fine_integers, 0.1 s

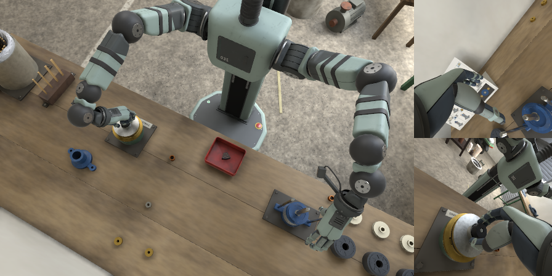R 521 -243 110, 1 1 -100, -89 45 0, 33, tips 13 16 104, 20 61 105, 5 62 105, -8 34 55. L 567 449 244, -1 1 -100, -100 0 1, 81, tips 13 10 103, 18 -89 104, 3 -89 105, -11 -90 102. Base. Camera 765 198 994, -35 -16 -92, -47 88 3
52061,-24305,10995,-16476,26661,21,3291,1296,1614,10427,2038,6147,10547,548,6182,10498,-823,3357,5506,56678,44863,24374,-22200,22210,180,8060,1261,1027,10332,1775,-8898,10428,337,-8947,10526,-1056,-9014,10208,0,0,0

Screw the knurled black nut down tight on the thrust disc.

51997,-24153,11059,-20970,23319,39,2406,1289,2023,10423,2038,5547,10547,548,5682,10498,-821,3370,5427,56652,44939,24380,-22202,22216,167,8060,1259,1027,10332,1776,-8898,10427,337,-8947,10526,-1057,-9014,10208,4,9,6
